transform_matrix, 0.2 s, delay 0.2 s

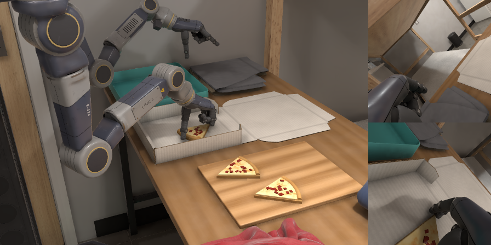R 452 -10 18, 1 0 -100, 91 42 1, 96, tips 15 -13 123, 23 106 124, 6 106 125, -9 40 66, -21 39 60. L 600 301 159, 38 -8 -92, -84 39 -38, 72, tips 15 12 123, 16 -106 124, 6 -44 75, -10 -40 66, -21 -39 59. Base. Camera 48 -1061 621, 29 84 -46, 94 -35 -5
right matrix: -0.421 0.907 0.011 0.452 0.907 0.421 0.000 -0.010 -0.005 0.010 -1.000 0.018; gripper: 0.096; thumb: 0.015 -0.013 0.123; index: 0.023 0.106 0.124; middle: 0.006 0.106 0.125; ring: -0.009 0.040 0.066; little: -0.021 0.039 0.060
left matrix: -0.387 -0.842 0.376 0.600 -0.919 0.387 -0.079 0.301 -0.079 -0.376 -0.923 0.159; gripper: 0.072; thumb: 0.015 0.012 0.123; index: 0.016 -0.106 0.124; middle: 0.006 -0.044 0.075; ring: -0.010 -0.040 0.066; little: -0.021 -0.039 0.059
base: 0.000 0.000 0.000

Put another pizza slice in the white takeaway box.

right matrix: -0.285 0.958 0.014 0.454 0.958 0.285 0.004 -0.018 0.000 0.014 -1.000 0.062; thumb: 0.015 -0.013 0.122; index: 0.024 0.106 0.124; ring: -0.010 0.040 0.065
left index: 0.015 -0.106 0.124; middle: 0.006 -0.043 0.075; ring: -0.010 -0.041 0.066
